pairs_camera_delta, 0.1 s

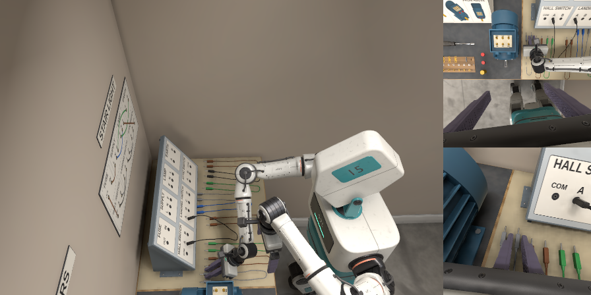R -58 543 1650, -62 53 58, -6 -76 64, 20. L 148 343 1275, 2 65 76, -17 -75 64, 128. Base. Camera 2427, -2 -65 -76

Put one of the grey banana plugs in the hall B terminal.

R: position x=+0 y=+0 z=+0 rotation rx=+0.0 ry=+0.4 rz=-0.3 grip=-20 | L: position x=+0 y=+0 z=+0
